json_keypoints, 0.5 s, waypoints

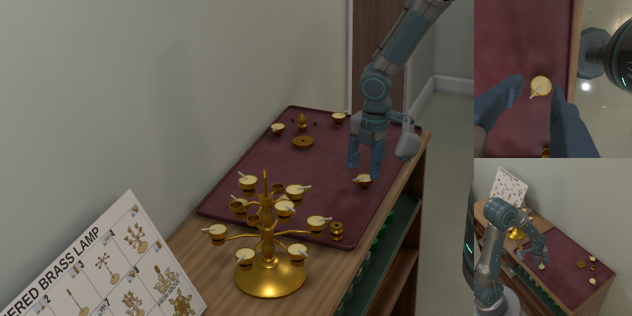R 396 -79 911, 1 0 -100, -80 61 0, 51. Base. Camera 515 1593 1961, 11 -85 -51, -99 -9 -6
{"arm": {"points": [394.8, -79.5, 1030.7, 423.8, -100.9, 910.9, 367.2, -57.7, 910.6]}, "base": [0.0, 0.0, 0.000]}

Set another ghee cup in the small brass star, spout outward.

{"arm": {"points": [398.3, -82.4, 998.4, 427.5, -103.9, 878.6, 371.0, -60.4, 878.3]}, "base": [0.1, 0.2, 0.000]}
